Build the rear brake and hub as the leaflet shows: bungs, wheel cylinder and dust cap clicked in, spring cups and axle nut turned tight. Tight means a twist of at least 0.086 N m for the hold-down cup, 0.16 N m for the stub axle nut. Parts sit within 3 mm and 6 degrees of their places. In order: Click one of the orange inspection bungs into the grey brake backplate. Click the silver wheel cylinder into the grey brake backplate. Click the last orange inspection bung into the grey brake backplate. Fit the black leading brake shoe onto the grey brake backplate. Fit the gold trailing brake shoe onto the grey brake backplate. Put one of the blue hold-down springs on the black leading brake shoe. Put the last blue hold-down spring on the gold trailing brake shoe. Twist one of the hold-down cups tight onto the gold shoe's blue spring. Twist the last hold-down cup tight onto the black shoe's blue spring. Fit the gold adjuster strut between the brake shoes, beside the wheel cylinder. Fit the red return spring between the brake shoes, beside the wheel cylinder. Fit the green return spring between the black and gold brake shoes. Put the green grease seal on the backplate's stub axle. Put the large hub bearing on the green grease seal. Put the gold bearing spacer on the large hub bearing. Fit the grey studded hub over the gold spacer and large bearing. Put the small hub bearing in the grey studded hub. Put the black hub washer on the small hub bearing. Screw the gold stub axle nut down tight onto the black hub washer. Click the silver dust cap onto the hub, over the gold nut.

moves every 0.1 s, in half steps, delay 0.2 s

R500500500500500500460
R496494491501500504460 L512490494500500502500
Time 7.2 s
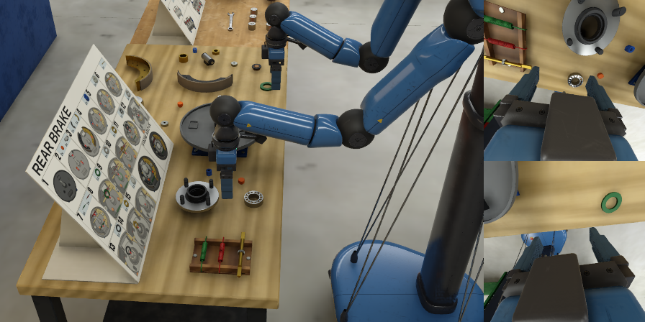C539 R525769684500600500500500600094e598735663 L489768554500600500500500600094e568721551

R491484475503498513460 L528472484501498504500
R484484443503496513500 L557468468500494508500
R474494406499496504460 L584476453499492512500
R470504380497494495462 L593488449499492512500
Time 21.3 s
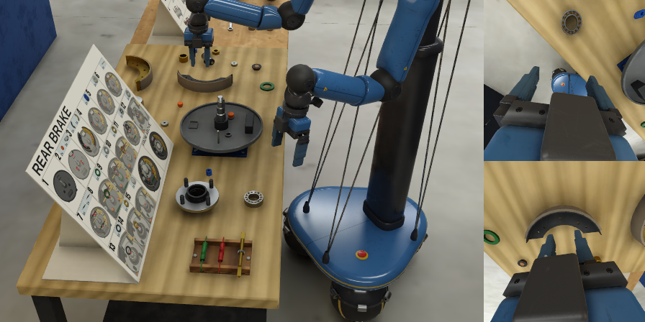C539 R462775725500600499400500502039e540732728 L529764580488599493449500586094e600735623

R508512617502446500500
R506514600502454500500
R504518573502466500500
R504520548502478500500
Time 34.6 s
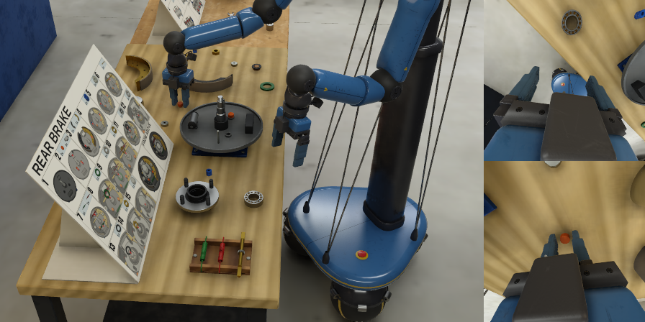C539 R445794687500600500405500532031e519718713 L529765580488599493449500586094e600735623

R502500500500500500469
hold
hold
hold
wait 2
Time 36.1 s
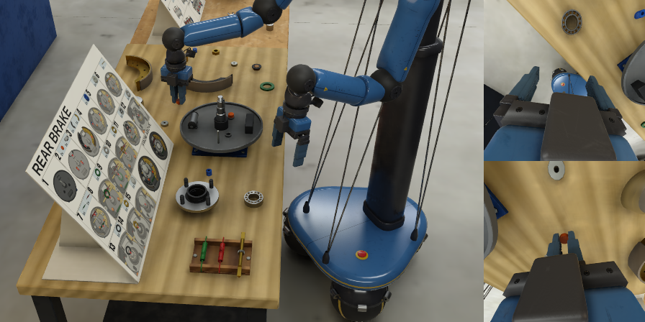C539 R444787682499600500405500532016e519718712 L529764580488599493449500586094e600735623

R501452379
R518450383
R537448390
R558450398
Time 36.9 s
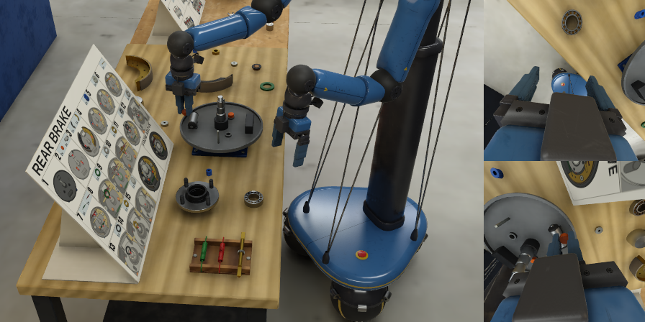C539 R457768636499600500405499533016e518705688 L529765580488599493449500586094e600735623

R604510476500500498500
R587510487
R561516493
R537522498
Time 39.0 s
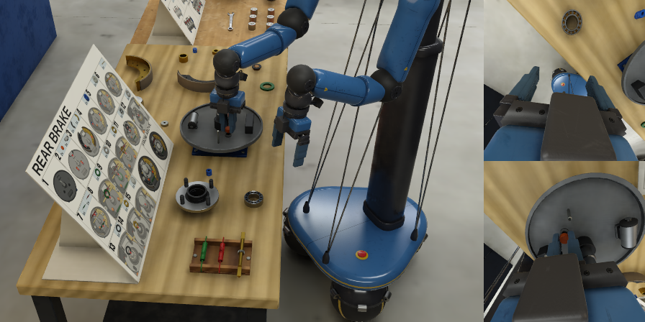C539 R488777627500600500405500532016e538720689 L529765580488599493449500586094e600735623

R502514500
R500522500
R500530500
R500528500
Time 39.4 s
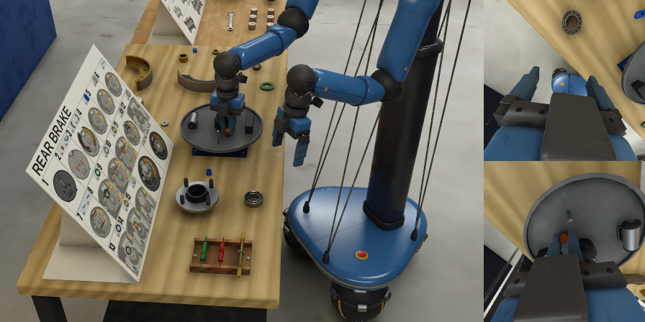C539 R488779627500600500405500533016e538720689 L529764580488599493449500586094e600735623

hold
hold
R500516500
R500508500
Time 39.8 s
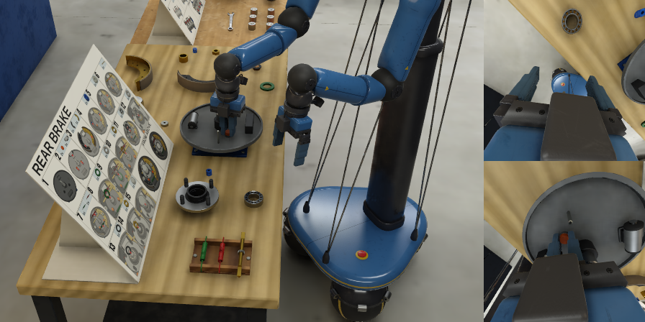C539 R488780627499600500405499533016e538719689 L530764580488599492449500586094e600735623

R500502500
R500498500
R500496500
hold
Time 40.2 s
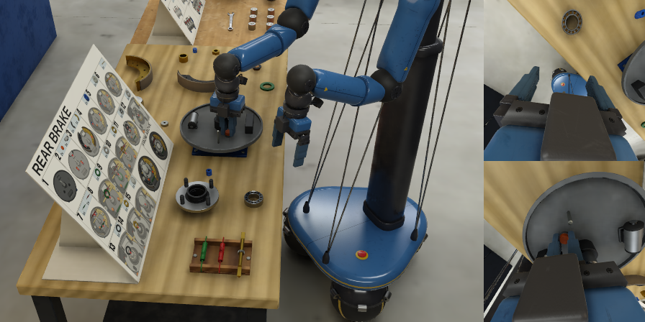C539 R488780627500600500405500532016e538720689 L529765580488599493449500586094e600735623

hold
R500498498500500500510
hold
hold
R500500500
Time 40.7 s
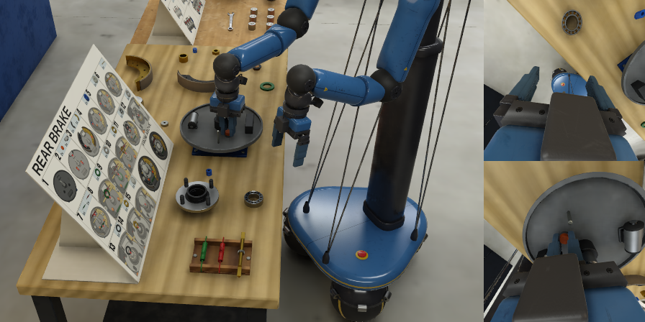C539 R488780627500600500405500533017e538720689 L529764580488599493449500586094e600735623

hold
hold
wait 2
R502464500
R502424502
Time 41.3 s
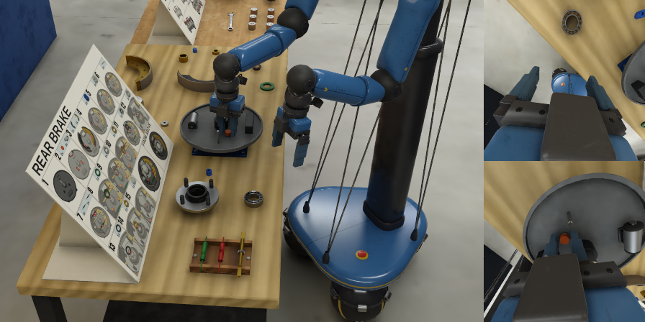C539 R487780627500600500405500532026e538720689 L529765580488599493449500586094e600735623

R499396504500502500500
R498386510500504502500
R494400525492510506500
R487430546485518511500
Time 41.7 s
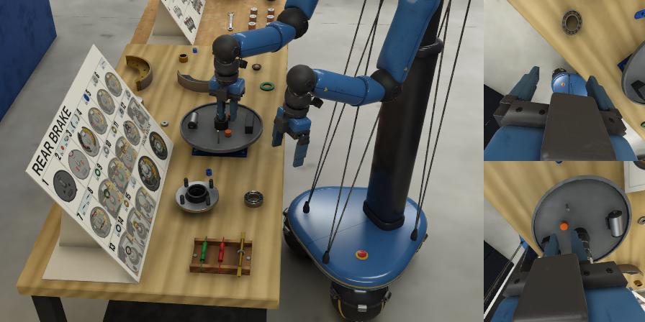C539 R487763628499600500406500533026e538719689 L529765580488599493449500586094e600735623

R478464579485530511500
R471492608488542509500
R470518622493546505500
R474534625498546498500
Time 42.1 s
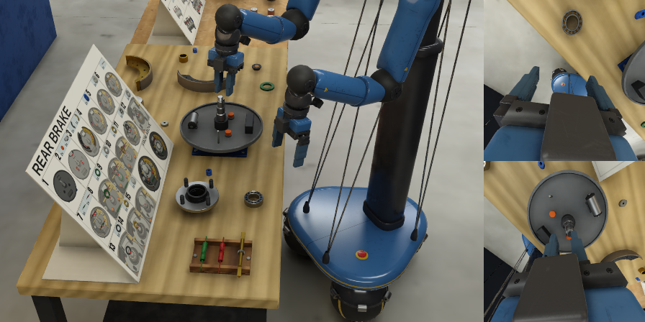C539 R484750640491599491413497550026e540724696 L529765580488599493449500586094e600735623

R475546621504546491500
R477552620507546487500
R477556620507546485500
R477554620507546487500
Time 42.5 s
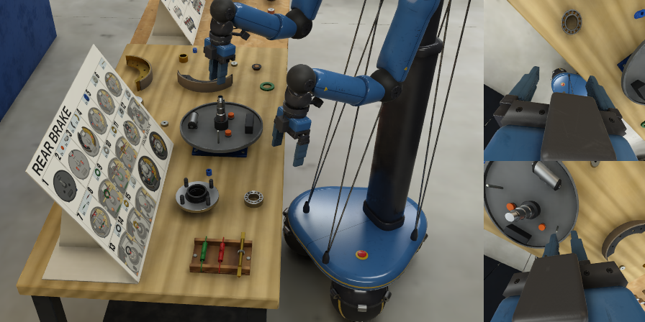C539 R478758667491599493435499576026e544731711 L529764580488599493449500586094e600735623

R478552616507544489500
R479550612504542493500
R482544598503536497500
R484538580502530500500
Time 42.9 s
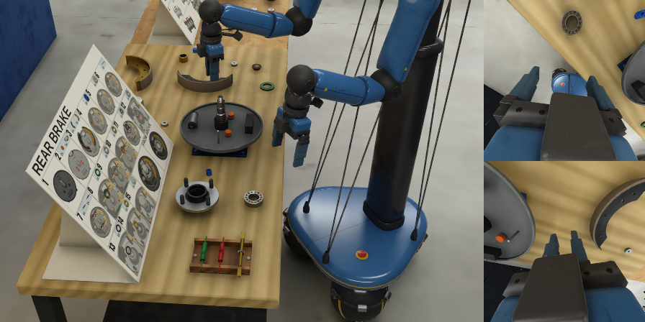C539 R473770693499600499465501594026e545733720 L529765580488599493449500586094e600735623

R489534557502522500500
R492526537502516500500
R496518520
R498512508
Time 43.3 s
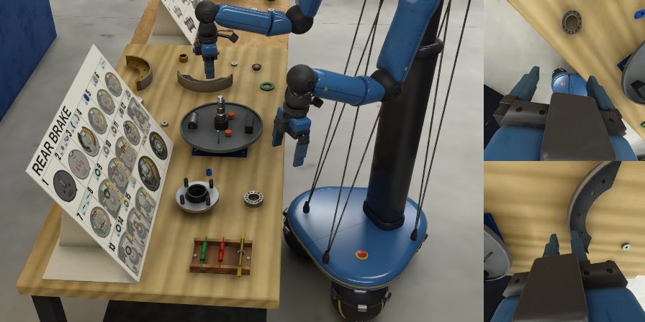C539 R470778709500600500485500599026e546734725 L529765580488599493449500586094e600735623

R500506502
hold
hold
R500518502500502500500
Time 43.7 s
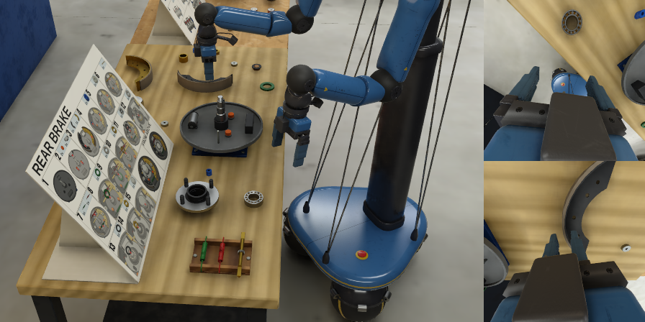C539 R469780710500600500487500599026e547734726 L529765580488599493449500586094e600735623

R498538502500504500500
R498538502
R500530500
R502522500
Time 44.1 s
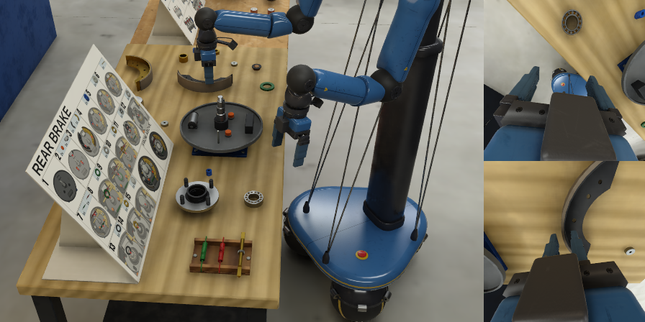C539 R469786711500600500488500599026e547734726 L529765580488599493449500586094e600735623

R502514500
hold
R500500500
hold
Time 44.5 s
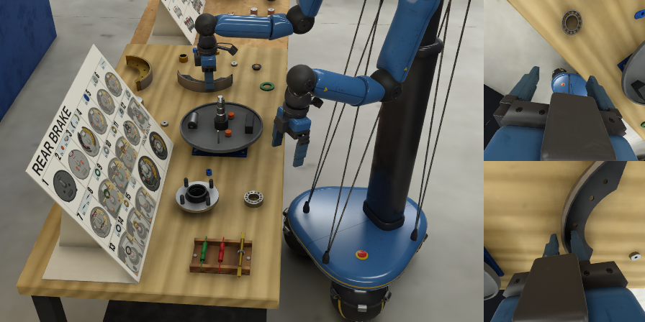C539 R469790711500600500488500599026e547734726 L529765580488599493449500586094e600735623

hold
R500500500500500500474
hold
hold
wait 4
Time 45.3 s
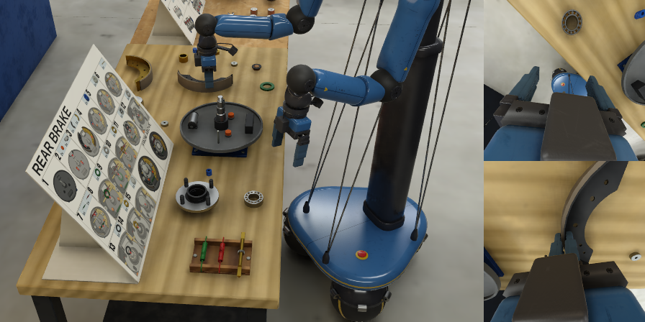C539 R469790711500600500489500599008e547734726 L529765580488599493449500586094e600735623

hold
R500488500
R501472496
R504450472
R511432443500498500500
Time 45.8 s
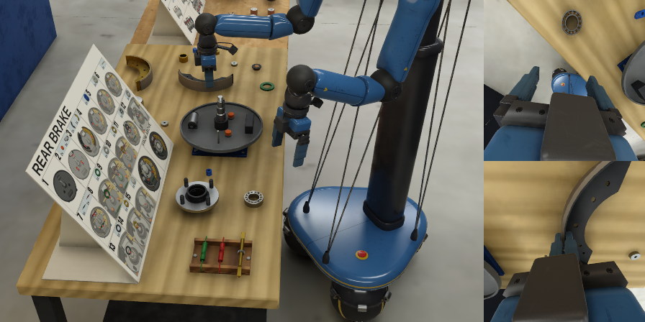C539 R469788711500600500489500599008e547734726 L529765580488599493449500586094e600735623

R515426415
R519426398500496502500
R519428389499494506500
R517430387496496509500
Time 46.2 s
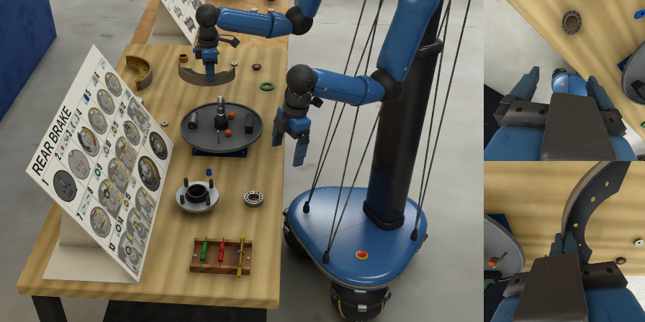C539 R472775697500600500488500599008e546734723 L529765580488599493449500586094e600735623

R517430387491496512500
R517428387486496515500
R517426387486496515500
R518428385487496513500
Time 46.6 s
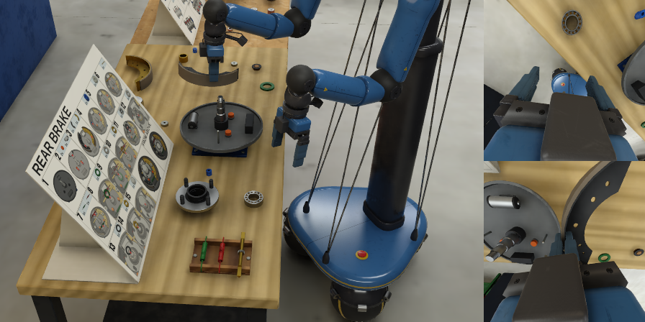C539 R475760672492600495484503599008e543732714 L529765580488599493449500586094e600735623

R518438383490494508500
R521448382493494503500
R523468378501496494500
R527490379509496488500
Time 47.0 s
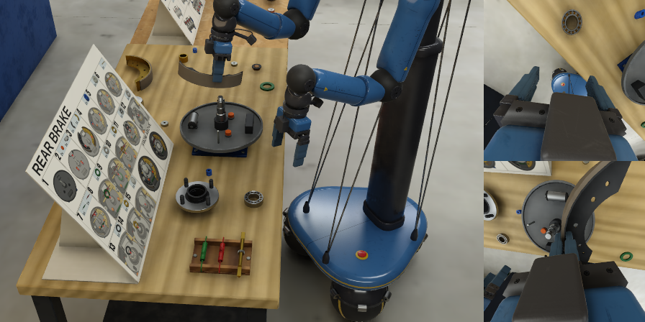C539 R479746647485598487480510598008e541727703 L529765580488599493449500586094e600735623

R526518393516496483500
R522538413520496482500
R516556438515496487500
R509570459
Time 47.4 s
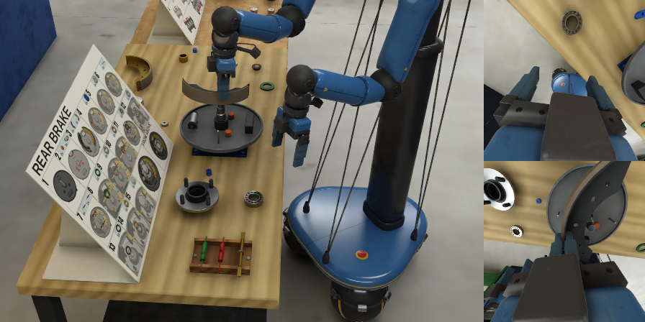C539 R485747622496600495478504598008e535716686 L529765580488599493449500586094e600735623

R505566477
R503548488
R501530496
R502518500
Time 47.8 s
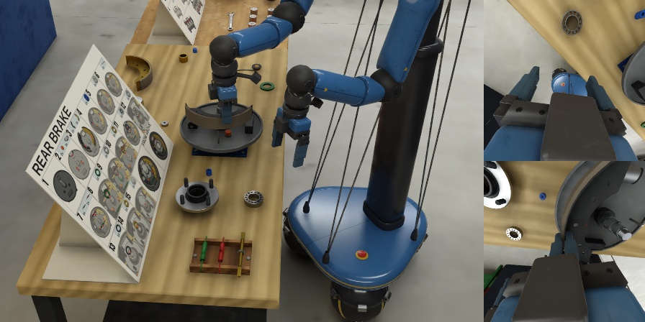C539 R487760613500600500477500597008e534709678 L529765580488599493449500586094e600735623

hold
R500500502
hold
R500498502
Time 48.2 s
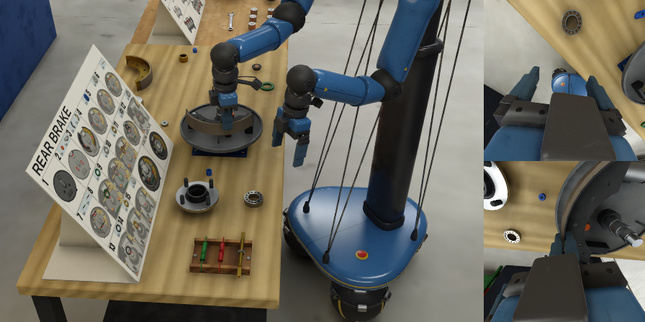C539 R487764613500600500477500597008e534709678 L529765580488599493449500586094e600735623

hold
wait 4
R502512500502502502500
R500524500502504502500
R500518500
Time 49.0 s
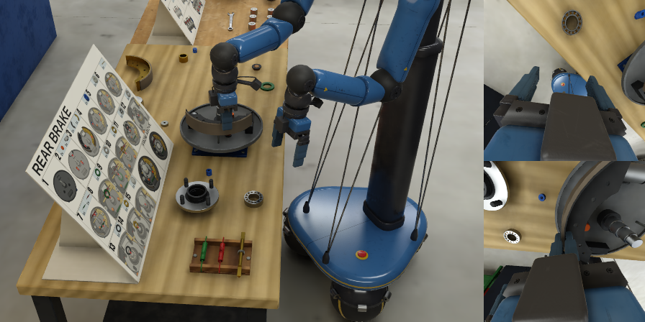C539 R487764613500600500477500597008e534709678 L529765580488599493449500586094e600735623

R500508500
R502508500500500500500
R502512500
R500508500
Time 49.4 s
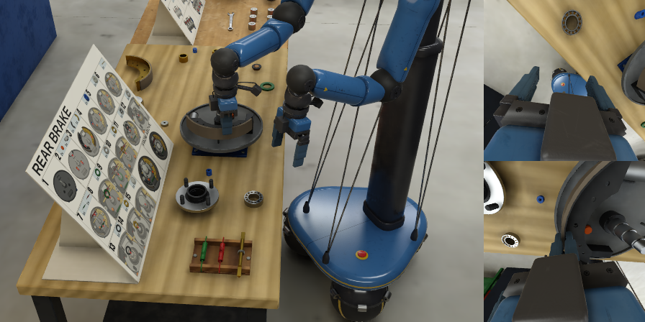C539 R487769613500600500479500598008e534709677 L529765580488599493449500586094e600735623

hold
hold
hold
hold
R502496502
